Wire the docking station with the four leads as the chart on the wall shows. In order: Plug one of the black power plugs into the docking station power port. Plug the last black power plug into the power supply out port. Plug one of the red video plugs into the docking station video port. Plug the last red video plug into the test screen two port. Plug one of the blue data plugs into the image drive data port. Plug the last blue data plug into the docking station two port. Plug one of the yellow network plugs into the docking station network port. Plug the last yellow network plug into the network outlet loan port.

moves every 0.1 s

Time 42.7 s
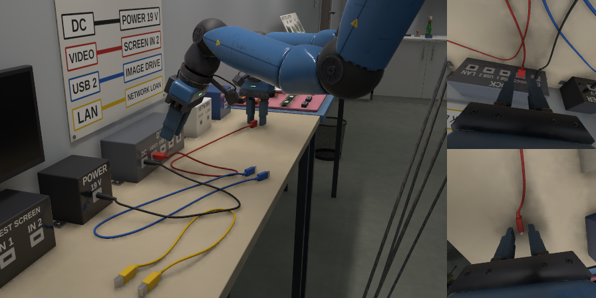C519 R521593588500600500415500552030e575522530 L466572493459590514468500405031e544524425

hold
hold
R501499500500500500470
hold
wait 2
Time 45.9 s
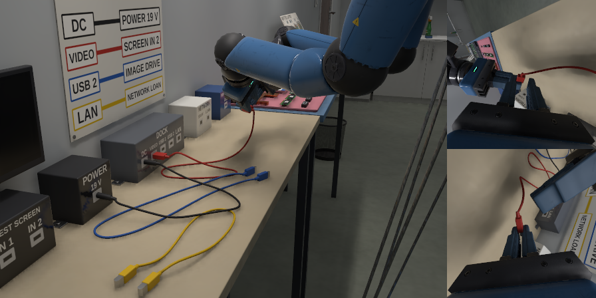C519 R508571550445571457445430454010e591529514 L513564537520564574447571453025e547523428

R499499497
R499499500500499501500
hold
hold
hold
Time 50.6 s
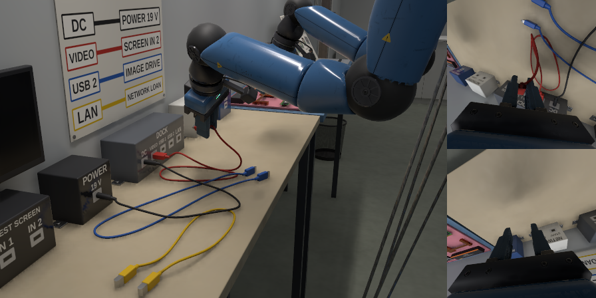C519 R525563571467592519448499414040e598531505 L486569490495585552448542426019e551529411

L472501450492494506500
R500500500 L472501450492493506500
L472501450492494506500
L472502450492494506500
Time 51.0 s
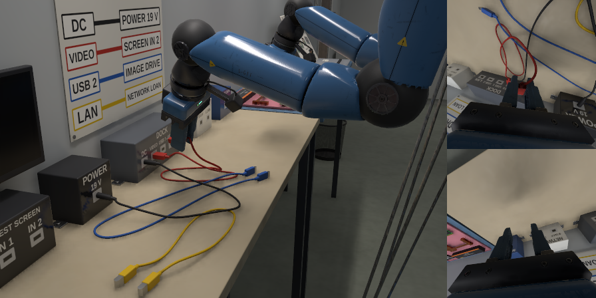C519 R525563571467592520448500414040e598531504 L474569468483590541452529417019e553529406

L472503450492494506500
L472503450493494506500
L472503449493493506500
L472503450492493507500
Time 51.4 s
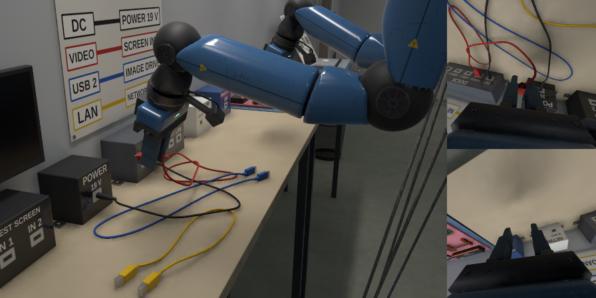C519 R525563571467592520448500414040e598531504 L462571446472591529458516411019e553530403

L473504451492494507500
L475503454493495506500
L478502460494495505500
L484502471496496504500
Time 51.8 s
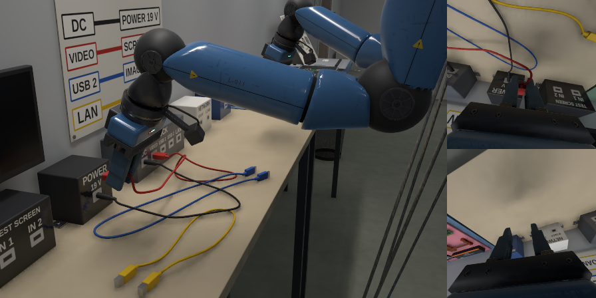C519 R525563571467592520448500414040e598531504 L452572426463591518465504406019e551529401

L489501481497498503500
L494500491
hold
L500499500500499500500
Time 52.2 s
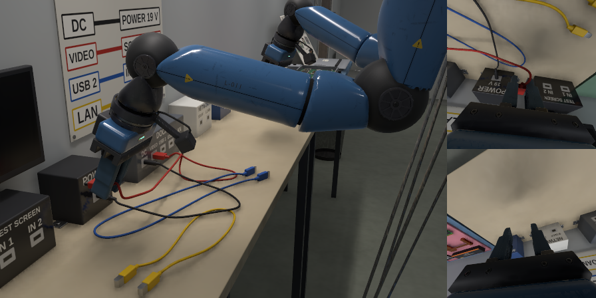C519 R525563571467592520448500414040e598531504 L449572421460590514466500406019e551529401

hold
hold
hold
L497502492
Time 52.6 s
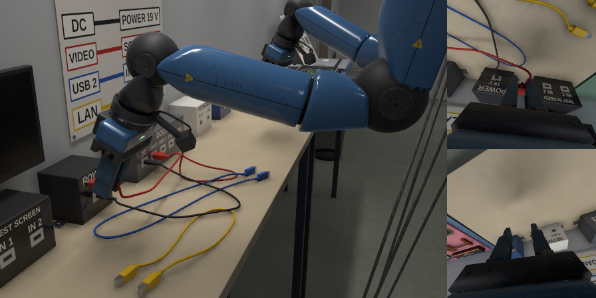C519 R525563571467592520448500414040e598531504 L448572421460591514467500406019e551529401

L494505484
L490507477
L487508471
L486508468499500500500
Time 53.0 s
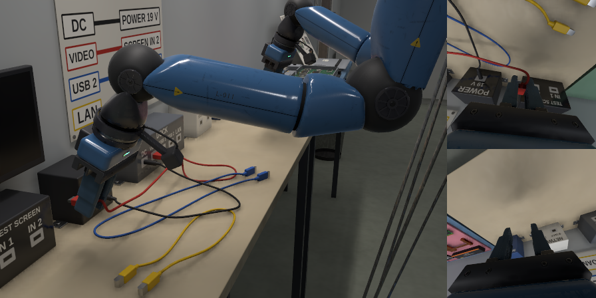C519 R525563571467592520448500414040e598531504 L444576409460591514467501406019e548529399

L486508470
L488511477
L490513485
L493516493
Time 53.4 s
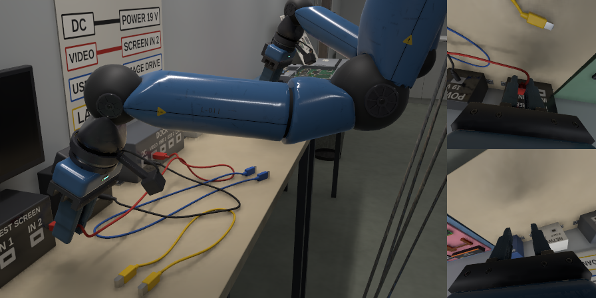C519 R525563571467592520448500414040e598531504 L439581401460591514467500406019e542527397

L494516499
L495513502
L494509503
L493505502
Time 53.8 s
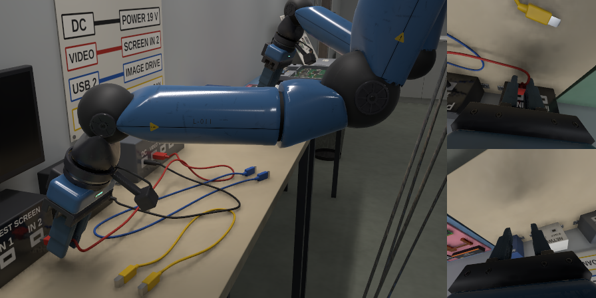C519 R525563571467592520448500414040e598531504 L436587401460591514467500406019e540526397

L493502502
L493500503
L493499503
L493499503
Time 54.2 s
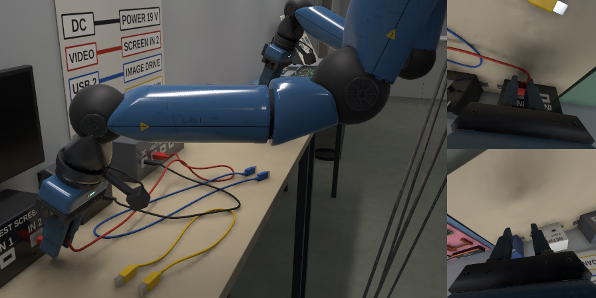C519 R525563571467592520448500414040e598531504 L433587402460591514467500406019e536525397

L491500503
L489500503
L488500504
hold
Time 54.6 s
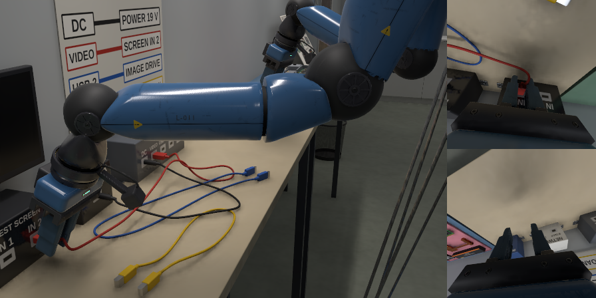C519 R525563571467592520448500414040e598531504 L432587403461591514467500406019e534524397

hold
L495500501
L497500500
L500500499
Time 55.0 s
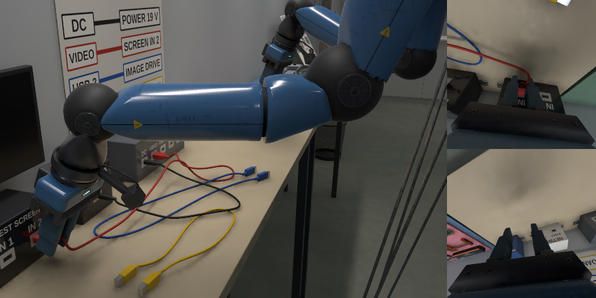C519 R525563571467592520448500414040e598531504 L432587403461591513467500405019e534525397

L501500499
hold
L501500500
hold
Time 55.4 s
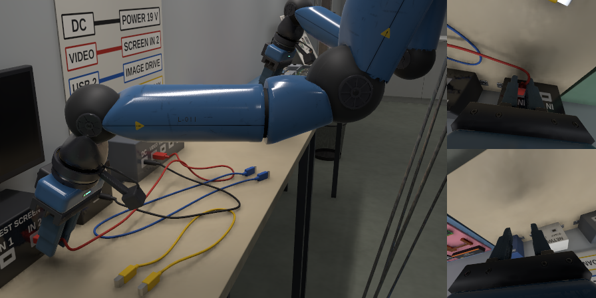C519 R525563571467592520448500414040e598531505 L432587403460591514467500405019e535525397

hold
hold
L500500500500500500512
hold
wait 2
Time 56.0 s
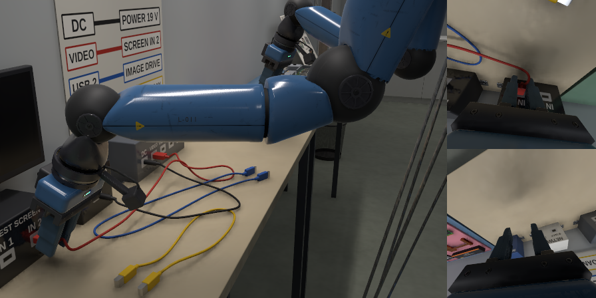C519 R525563571467592520448500414040e598531504 L432587403460591514467500405027e535525397

hold
hold
L500498500
L502491499
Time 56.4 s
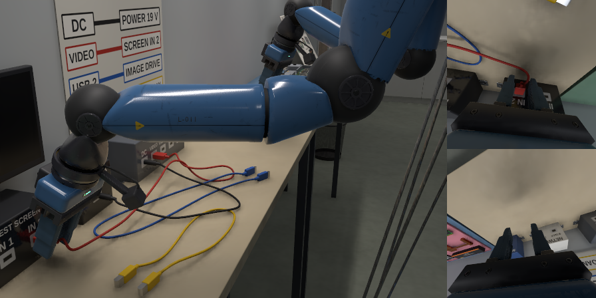C519 R525563571467592520448500414040e598531504 L432587403460591514467500405031e535525397

L504484499
L505475498
L506470498
L506474498
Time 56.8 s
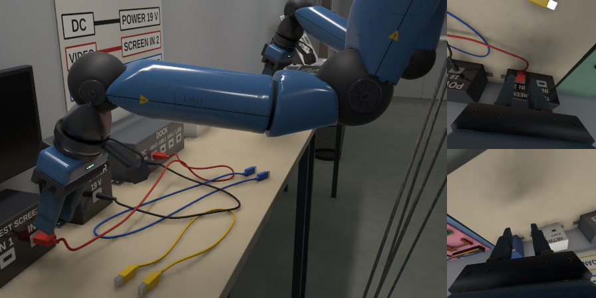C519 R525563571467592520448500414040e598531504 L434575402460590514467500406031e538526397

L504482498
L502491499
hold
hold
hold
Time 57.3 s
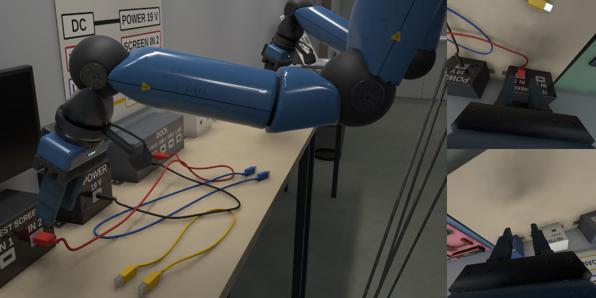C519 R525563571467592520448500414040e598531504 L435572402460591514467500405031e538526397

hold
L504499504499503500500
L509498509498506501500
L515498515497509501500
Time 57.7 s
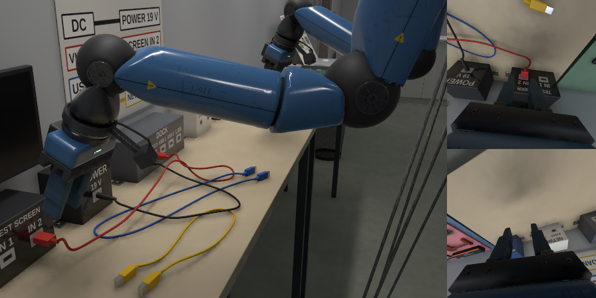C519 R525563571467592520448500414040e598531504 L438571404460591514462498408031e540527397

L520497520495512501500
L526496526494517502500
L531496532493520502500
L534496535492522502500
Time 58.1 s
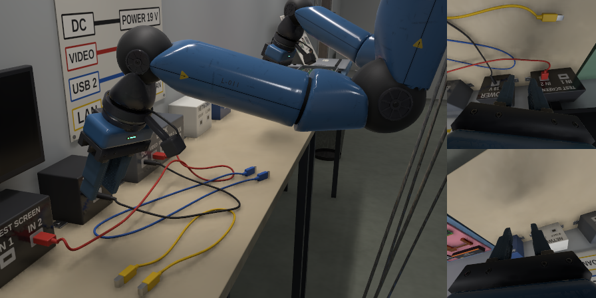C519 R525563571467592520448500414040e598531504 L450570417462591515439487422031e549529400

L537495537491524503500
L538495538491524503500
L538497538492524501500
L537498537492525500500
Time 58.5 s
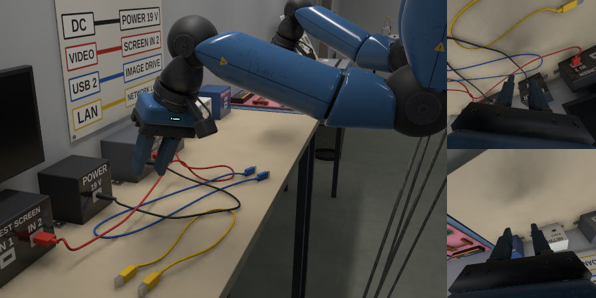C519 R525563571467592520448500414040e598531504 L464568432464592516418477447031e560531400

L537499538492525500500
L538501538492525499500
L539503538492525498500
L539504537492526497500
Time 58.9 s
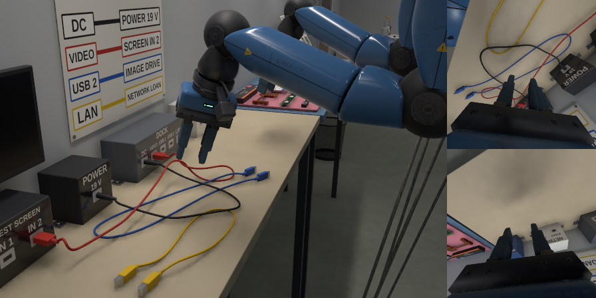C519 R525563571467592520448500414040e598531504 L483569451473595516404474491031e565531400

L539505537493526496500
L539506537492525495500
L539508537492525494500
L538509537492526494500
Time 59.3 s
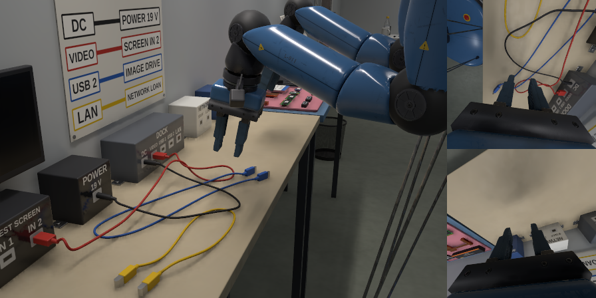C519 R525563571467592520448500414040e598531504 L500572467485598512407482531031e563531402

L538508536492525494500
L536507533492523494500
L532507530493521494500
L526506525495517495500
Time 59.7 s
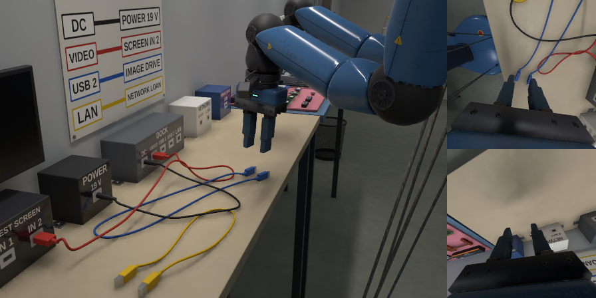C519 R525563571467592520448500414040e598531504 L515575481496600504422494562031e559530411

L520504520496514496500
L514502513497510497500
L509501508498506498500
L505501504
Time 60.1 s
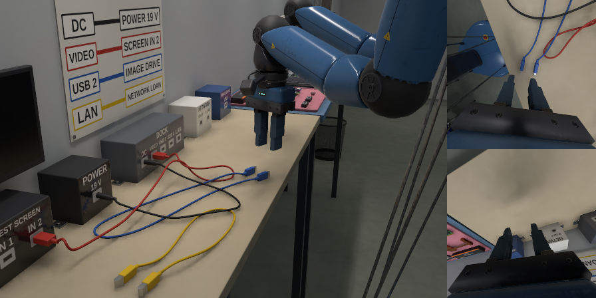C519 R525563571467592520448500414040e598531504 L520576486500600500431500572031e558529416

hold
L500500500
hold
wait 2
L500508500
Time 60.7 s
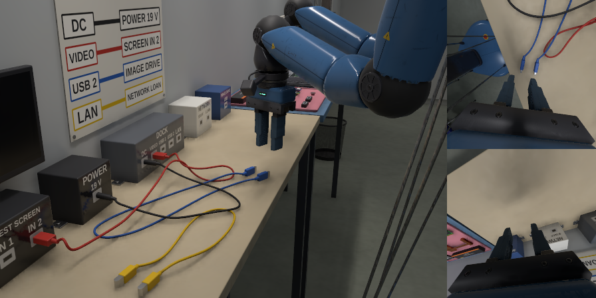C519 R525563571467592520448500414040e598531504 L521577487500600500430500572031e558529417

L500516500500501500500
L500521499
L500523500
L500521500
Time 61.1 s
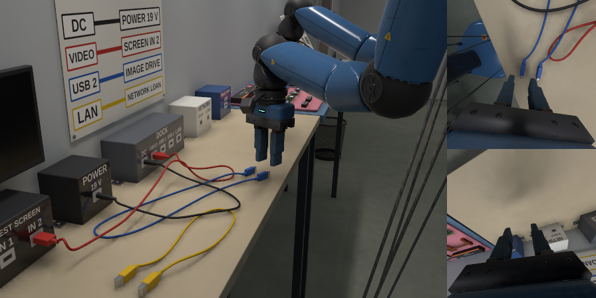C519 R525563571467592520448500414040e598531504 L520586487500600500431500573031e558529416

L501517500
L501515500
L500513500
L500507500
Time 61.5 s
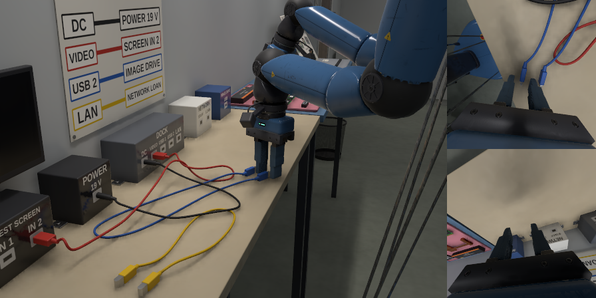C519 R525563571467592520448500414040e598531504 L521592487500600500431500573031e558529416

hold
hold
L500500499500501500469
hold
hold
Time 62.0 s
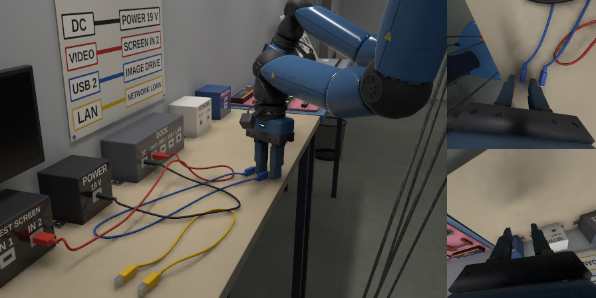C519 R525563571467592520448500414040e598531504 L521593486500600500432500573031e558529416

hold
hold
hold
hold
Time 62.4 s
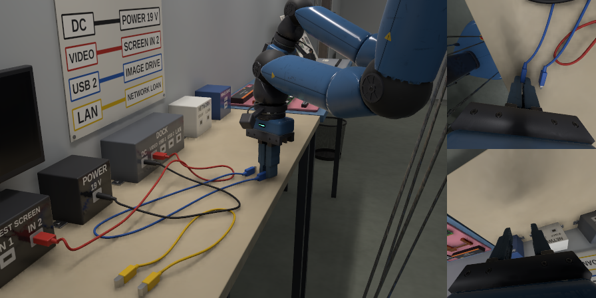C519 R525563571467592520448500414040e598531504 L521593486500600500432500573008e558529416

hold
R496501493500499501481 L500491500
R491503486499498502500 L500483501500499499500
R489504483496498504500 L499477505501496499500
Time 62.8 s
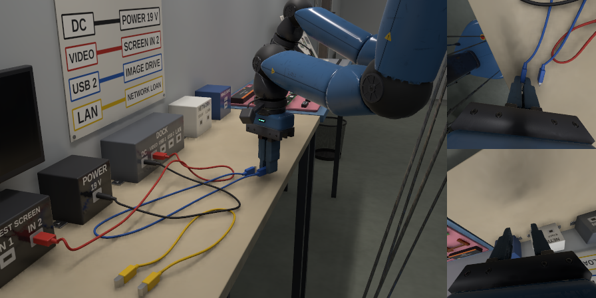C519 R523564568465592519450498414040e599531503 L521589487500600500431500573008e558529416

R489504482491497506500 L498475509502492498500
R490503484486496509500 L496482515504486495500
R492501487482495510500 L494492522505481494500
R493500488479494511500 L493496528506477493500
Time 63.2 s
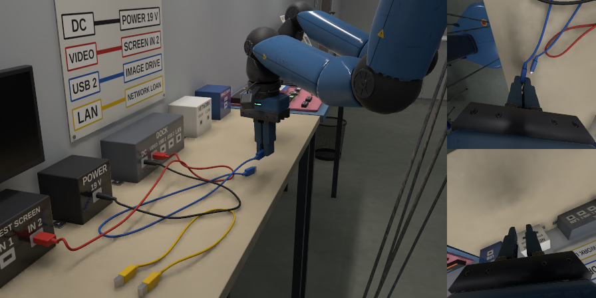C519 R519565561454589498456476414021e598531504 L519581493506600506418501557008e555527420

R493500488477494512500 L492495530507474492500
R494499488478494511500 L492494531507472491500
R495498489481495510500 L492494532507472491500
R496498490484496508500 L491494532507473490500
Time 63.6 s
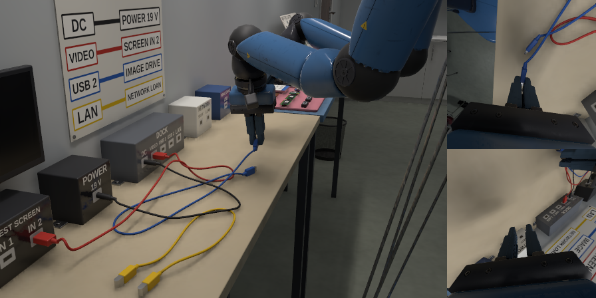C519 R516565556442575467470443424021e595530510 L515579507513597520402509520008e550524427

R497498493487497506500 L491494532507473489500
R498499495491498505500 L491494532506473489500
R498499497494498503500 L491493532505473488500
L491493532505473486500
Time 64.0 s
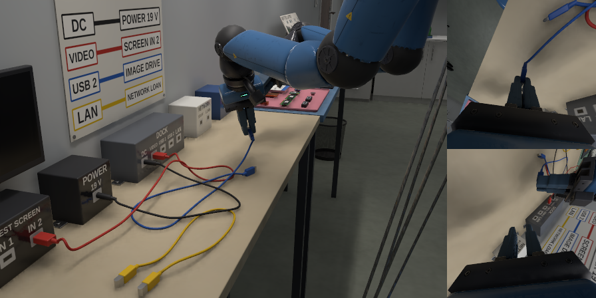C519 R515565553439565455477431432021e594530513 L511577519518593534404524486008e544520434

L491493531505474485500
L491493531505475484500
L492493532504476483500
L492493531504477483500
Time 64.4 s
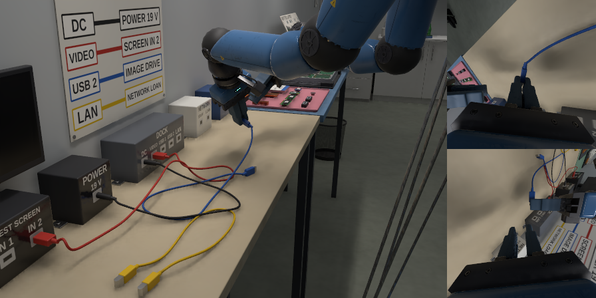C519 R515564553439564454477430433021e594530513 L507574535523584549429549450008e538515441

L491493530504477483500
L492494527504479484500
L492494523503482487500
L494495518503485489500
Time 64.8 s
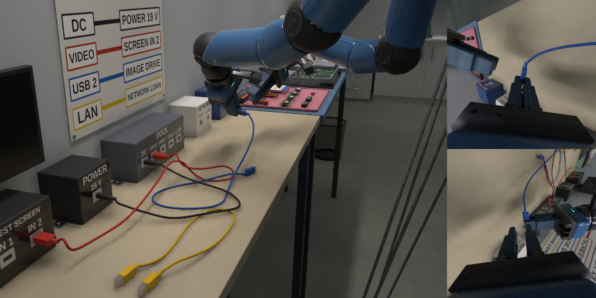C519 R515564553439564454477430433021e594530513 L503572547525575561461566436008e533508448

L495496515502488491500
L497498510501492494500
L498498507501495496500
L499499503
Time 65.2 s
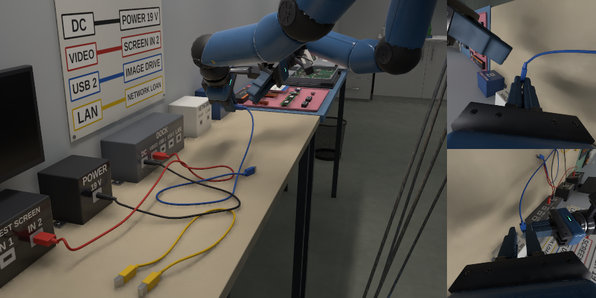C519 R515564553439564454477430433021e594530513 L501571552524571567477571433008e531505451

hold
hold
hold
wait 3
R497503497500501501500
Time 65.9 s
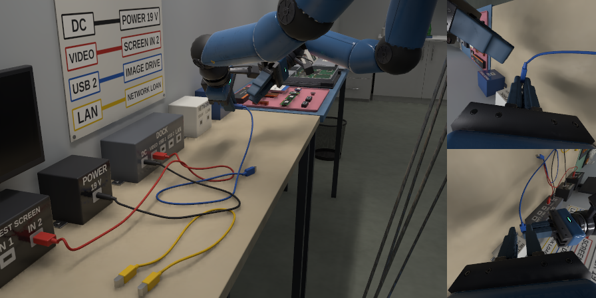C519 R514565553439564454477430433021e594530513 L501570553524571567477571433008e531504451

R493506494
R491508492499501500500
R490508492
R491508493 L500500500
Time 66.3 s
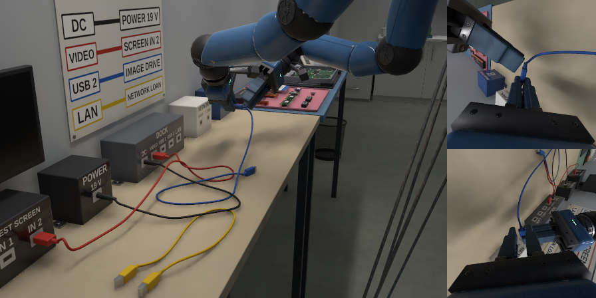C519 R510568550438563454477429434021e594530512 L501570552524571567477571433008e531504451

R492508494
R493507495
R494505496
R496503497
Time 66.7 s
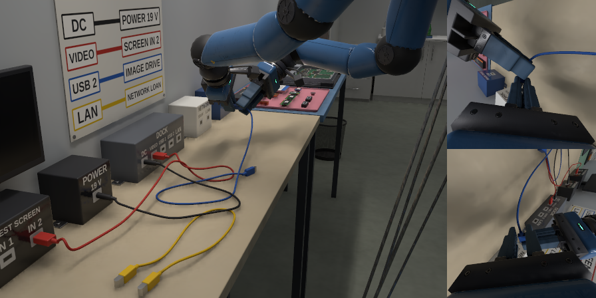C519 R507571548438563454477429434021e593530512 L501570553524571567477571433008e531504451

R499501499
hold
R501499500500500500479
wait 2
R500500500
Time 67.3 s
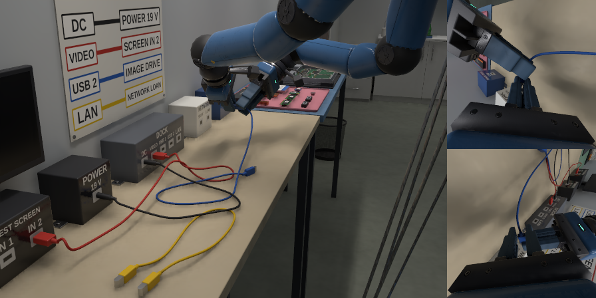C519 R507571548438563454477429434021e593530512 L501570553524571567477571433008e531504451

hold
hold
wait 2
L501500500500499500522
hold
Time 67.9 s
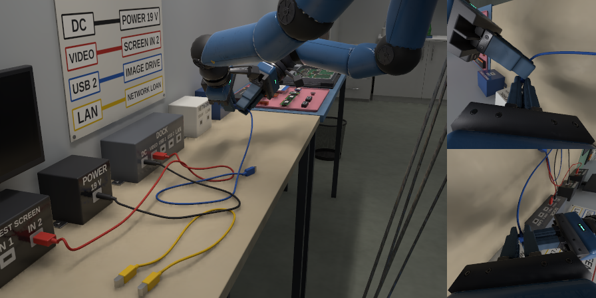C519 R507571548438563454477429434015e593530512 L501570553524571567478571433008e531505451

hold
hold
hold
hold
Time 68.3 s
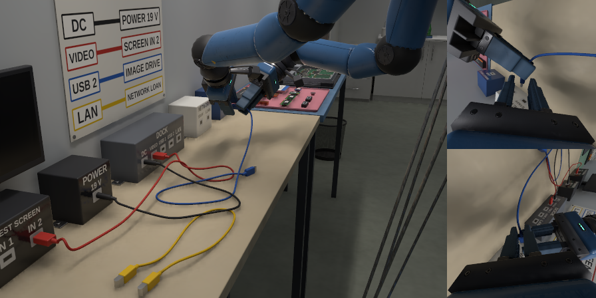C519 R507571548438563454477429434015e593530512 L501570553523571567478571433030e531505451

L499496497
L497491492
L494486484500501501510
L492481474499500502500
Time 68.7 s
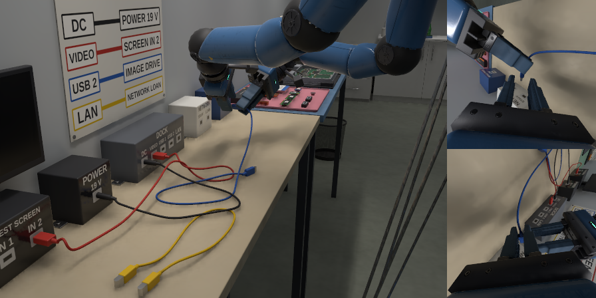C519 R507571548438563454477429434015e593530512 L499566548523571567477570433030e532509446

R500499502501500500500 L492483463496500505500
R500499506504500499500 L492490453493500508500
R501499513507500498500 L493495448491500510500
R501498519510500497500 L492497446490499512500
